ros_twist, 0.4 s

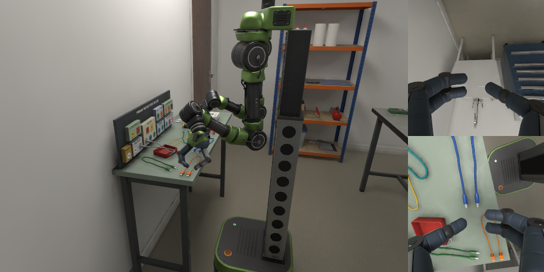R 366 -4 973, 5 3 -100, -98 21 -4, 27, tips 0 -22 130, 12 21 130, -12 21 130. L 254 525 1047, 13 58 -80, -98 21 -1, 27, tips 0 23 129, 12 -21 131, -12 -21 131. Base. Camera -30 1379 1544, 24 -90 -37, -97 -26 0

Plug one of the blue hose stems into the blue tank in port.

right_twist: {linear: {x: 0.000, y: -0.012, z: 0.000}, angular: {x: 0.01, y: 0.00, z: 0.00}}
right_gripper: {position: 0.027}
right_thumb: {thumb_x: 0.000, thumb_y: 0.000, thumb_z: 0.000}
right_index: {index_x: 0.000, index_y: 0.000, index_z: 0.000}
right_middle: {middle_x: 0.000, middle_y: 0.000, middle_z: 0.000}
left_twist: {linear: {x: 0.000, y: -0.013, z: 0.006}, angular: {x: 0.01, y: 0.00, z: 0.00}}
left_gripper: {position: 0.027}
left_thumb: {thumb_x: 0.000, thumb_y: 0.000, thumb_z: 0.000}
left_index: {index_x: 0.000, index_y: 0.000, index_z: 0.000}
left_middle: {middle_x: 0.000, middle_y: 0.000, middle_z: 0.000}
cmd_vel: {linear: {x: 0.000, y: -0.004}, angular: {z: -0.001}}
